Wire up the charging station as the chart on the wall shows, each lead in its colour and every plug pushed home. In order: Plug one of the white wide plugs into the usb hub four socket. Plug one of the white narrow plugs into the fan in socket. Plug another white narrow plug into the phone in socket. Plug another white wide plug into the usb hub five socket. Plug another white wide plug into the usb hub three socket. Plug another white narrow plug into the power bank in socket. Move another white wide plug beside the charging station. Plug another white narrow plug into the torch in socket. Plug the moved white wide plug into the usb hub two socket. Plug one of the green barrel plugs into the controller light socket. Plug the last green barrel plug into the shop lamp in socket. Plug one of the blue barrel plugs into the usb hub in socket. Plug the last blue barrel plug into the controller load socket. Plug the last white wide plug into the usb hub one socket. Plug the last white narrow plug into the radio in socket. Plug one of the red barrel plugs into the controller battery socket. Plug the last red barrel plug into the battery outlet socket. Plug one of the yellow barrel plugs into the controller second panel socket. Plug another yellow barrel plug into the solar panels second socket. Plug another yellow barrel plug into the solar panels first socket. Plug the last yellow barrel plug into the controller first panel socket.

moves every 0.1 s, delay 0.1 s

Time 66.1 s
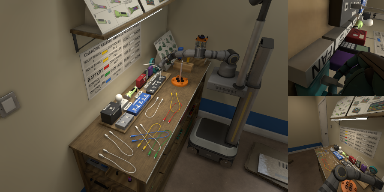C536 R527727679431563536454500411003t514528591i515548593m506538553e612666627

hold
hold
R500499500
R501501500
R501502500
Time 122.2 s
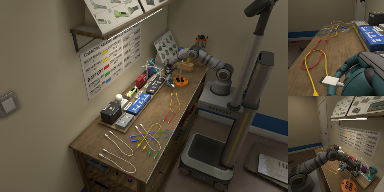C536 R559727599554565447429501429007t515525591i515550592m505539556e593650600

hold
hold
R498488499
R496475497
R493458495
R492447495501499501500
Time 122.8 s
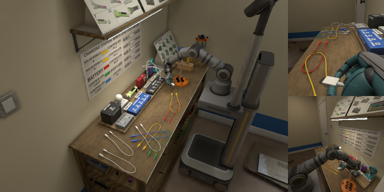C536 R559722599554565447429500429007t514525590i515550592m505539555e594648599

R490439498503499503500
R489439502505498506500t501508497i501493496
R491449509509497510500t501510496i502492495
R492462516512496513500t501511496i502490495
R494473520513495515500t501507498i501494497
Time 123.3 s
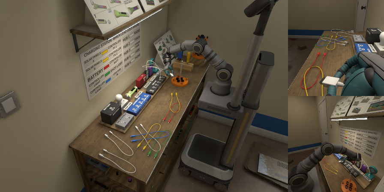C536 R554699600550573453431500427007t515525590i515549592m505539555e599636594

R494480522514495516500e509487493
R495483523514495517500
R495485523514495517500
R495485523514495517500
R495486523514494517500
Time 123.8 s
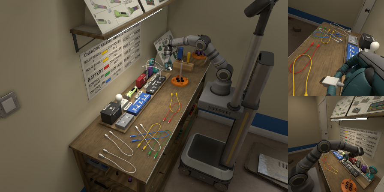C536 R551692609533591473437500423007t515525591i515550592m505539555e604630592

R495488523514494517500
R495490524514494517500
R495495525514494517500
R495499525514494517500
R495503526514494517500
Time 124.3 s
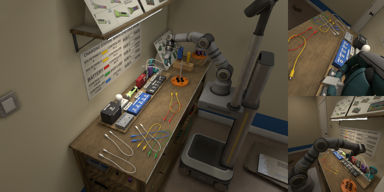C536 R548688620510599495443502418007t515525591i515550592m505539555e608625591

R495506526514494517500
R494508527514494517500
R494509527514493517500
R494509527514493517500
R494510527514493517500
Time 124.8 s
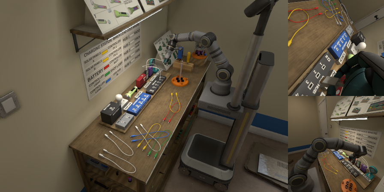C536 R545691632485598515451506413007t515525591i515550592m505539555e612624592

R494515527514492517500
R493522526513492517500t500508497m500499499
R493537522510494513500t500507497
R492548517507496509500e488517516
R493553510504498505500t500509496i501493496m500499498e485520515
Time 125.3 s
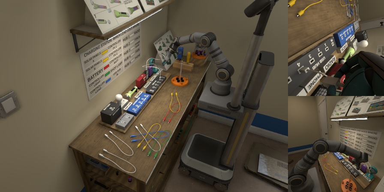C536 R542700643462588528458511410007t515525591i515549592m505539555e613625596

R494548506t501510496i502492496
R496537503t501511495i502491495
R498526502t501512495i502490494
R499515501t501508497i501493496
Rt500507497i501494497
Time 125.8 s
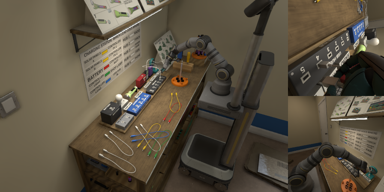C536 R539717645459586530459512410006t515525590i515549592m505538554e608632601

hold
hold
hold
R502509502500501497500
R503518503500502495500
